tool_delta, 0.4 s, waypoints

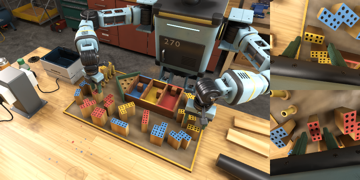R -223 692 703, 1 100 0, 79 0 -61, 41. L 255 674 461, 0 100 1, -91 -1 42, 69. Base. Camera 800, -1 71 71, 100 2 0

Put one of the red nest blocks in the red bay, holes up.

R500500523500500500496 L500500500 B500500500
